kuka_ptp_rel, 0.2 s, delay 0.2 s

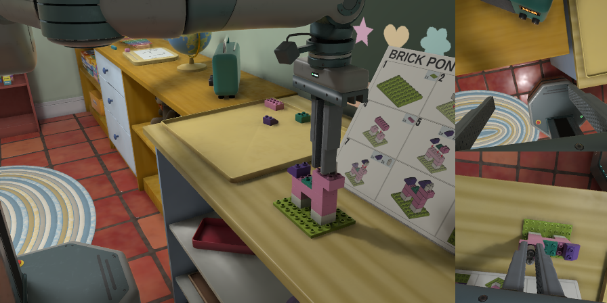R joints 83 78 -86 76 -91 87 -2, 531 -694 127, 0 0 -100, 0 100 0, 14. L joints 107 42 -85 120 -71 98 -101, 490 183 316, 0 0 -100, 0 -100 0, 128. Torso joints 664. Base. Camera 133 -1222 442, 36 84 -41, 91 -41 -5

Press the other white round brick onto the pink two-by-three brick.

R: PTP_REL {A1 -0.16, A2 0.33, A3 0.02, A4 0.53, A5 0.03, A6 -0.12, A7 0.21}
R: GRIP(0.3)
L: PTP_REL {A1 -0.02, A2 -0.05, A3 -0.02, A4 -0.05, A5 -0.03, A6 0.00, A7 -0.01}
